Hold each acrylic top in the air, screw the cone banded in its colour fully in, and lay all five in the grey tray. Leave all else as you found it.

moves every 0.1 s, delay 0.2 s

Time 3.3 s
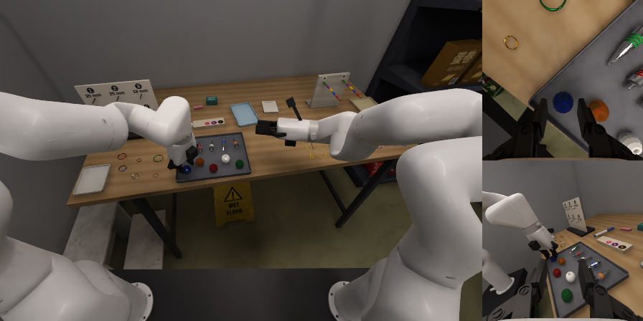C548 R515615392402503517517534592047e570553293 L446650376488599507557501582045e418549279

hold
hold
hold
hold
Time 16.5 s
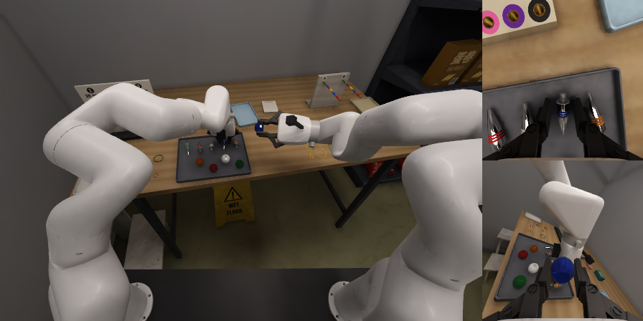C548 R516615390401504517512446583033e571552292 L481654418501596529600500498034e446565306

L500499500
hold
L500499500500500500466
hold
L500500500
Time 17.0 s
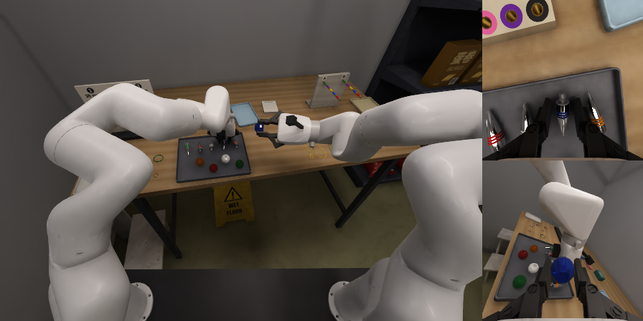C548 R516615390401504517512446583033e571552292 L481655419501596529600500497034e445565306

hold
hold
hold
hold
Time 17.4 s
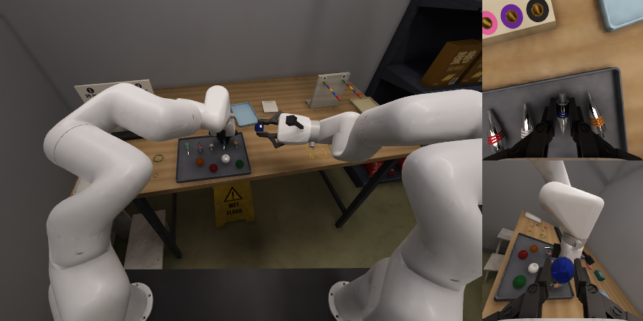C548 R516615390401504517512446583033e571552292 L481654418501596529600500497019e445565306

L500498500
L500488500
L500476500
L501463499501504501500
L502460496501510502500
L504463494500523501500
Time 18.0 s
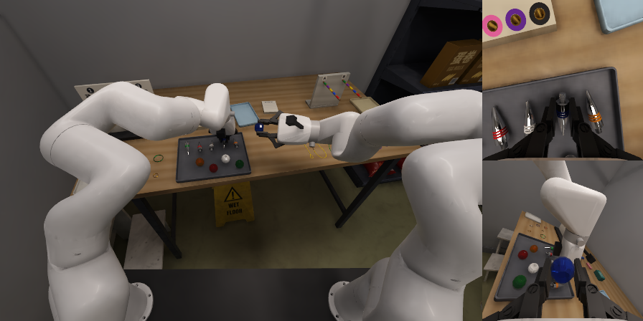C548 R516615390401504517512446583033e571552292 L481651418501596529600500497019e445564305

L505467493498535499500
L505472490498544499500
R499500500 L507475486501547499500
R494500501 L509475482505548500500
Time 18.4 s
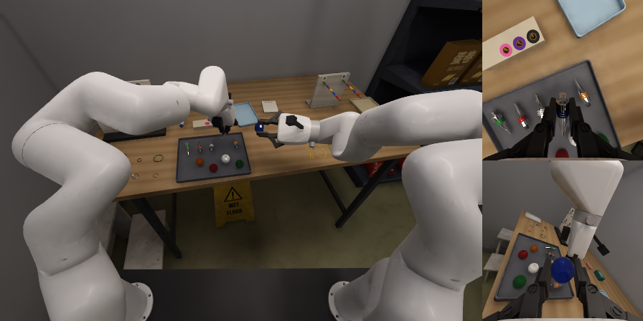C548 R516615390401504517512446583033e571552292 L482636416508596528595501470019e439560302

R487501502 L507477480508545502500
R481501503 L506477477512542504500
R480501503 L507476473514540507500
R480500504 L506477470516538510500
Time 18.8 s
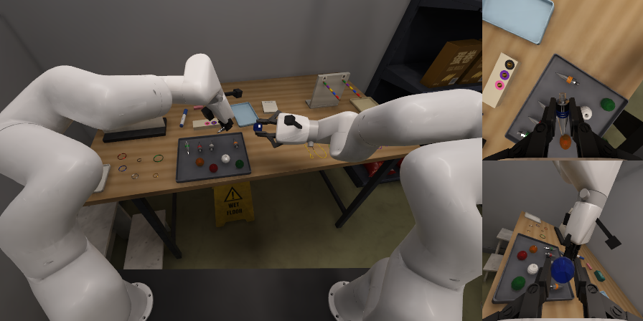C548 R514615391401504517512446583033e570553292 L485627410523594524560505420019e432556298

R480501503 L505477470516536511500
R481500503 L505480474513532510500
R483501503501501500500 L505484482508527507500
R489501503 L503492490503517504500
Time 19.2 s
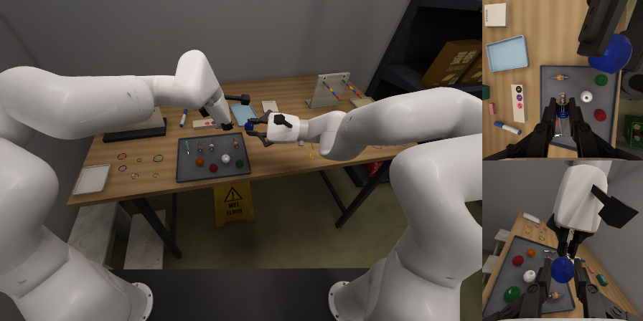C548 R506615392401504516512446583033e567554293 L487618399526592530512528405019e425551286

hold
R498499500
hold
hold
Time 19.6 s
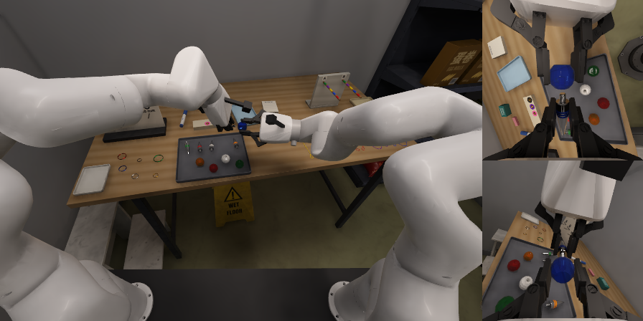C548 R501615393402504517512445583033e565554294 L488614394528591530485535407019e422550282

hold
hold
R497501500
R494501500
R492501500
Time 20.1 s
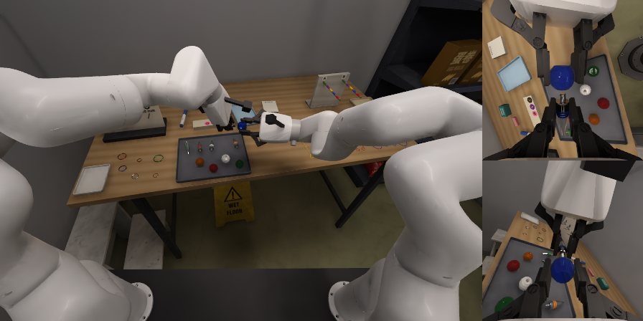C548 R501615393402504517512445583033e565554294 L488614394528591530486535407019e422550282

R494500500
R496500501 L500499500
R496501500496500501500
R497500500475501505500
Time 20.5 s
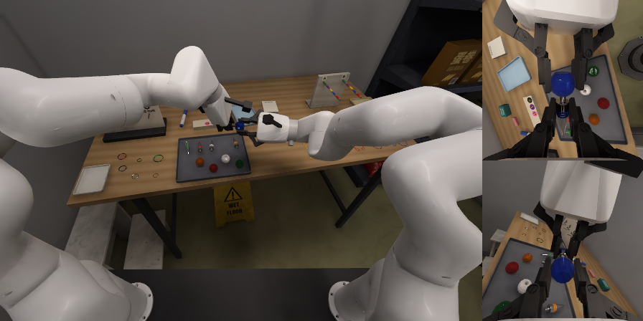C548 R499615393402504517512445583033e564554294 L488614394528591530486534407019e422550282

R498500500452502508500
R499500500438502511500e499500500
R499500500435502511500
R499501499435502511500
